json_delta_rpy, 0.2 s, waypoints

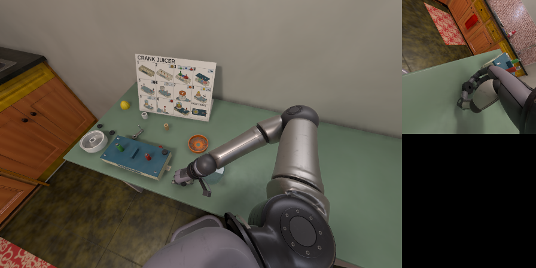R 314 -27 1, 0 0 -100, 36 93 0, 12, tips 15 22 90, 14 55 92, 5 37 56, -8 34 50. Base. Head -22 55. Camera 117 -29 631, 53 -21 -82, -37 -93 0

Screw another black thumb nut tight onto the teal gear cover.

{"arm": {"position": {"x": -0.2, "y": 0.4, "z": 16.6}, "grip": 0.00, "thumb": {"thumb_x": 0.4, "thumb_y": 7.0, "thumb_z": -3.2}, "index": {"index_x": 1.3, "index_y": -8.9, "index_z": -3.7}, "middle": {"middle_x": 0.0, "middle_y": 0.0, "middle_z": -1.3}, "ring": {"ring_x": 0.0, "ring_y": 0.0, "ring_z": -1.2}}, "base": {"forward": 0.1, "left": 0.0, "turn_left": 0.0}, "head": {"pan": 0.1, "tilt": -0.1}}
